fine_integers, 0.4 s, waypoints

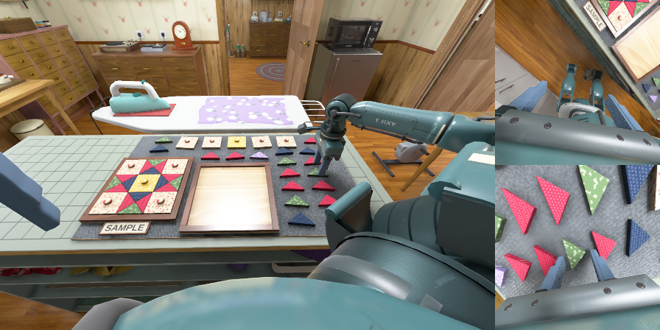R 327 -509 42, 0 0 -100, 80 -60 0, 48. L 269 106 332, 0 0 -100, 0 -100 0, 110. Base. Head -35 43. Camera 97 -48 470, 60 -42 -68, -58 -82 0
32742,-50854,4240,-28063,-14022,-21,4820,26868,10575,33197,31398,33,18,11000,0,0,0,-6136,7500

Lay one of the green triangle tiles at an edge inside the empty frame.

32715,-50628,2278,-28105,-14040,86,4820,26872,10571,33198,31399,32,18,11000,-2,1,0,-6117,7500
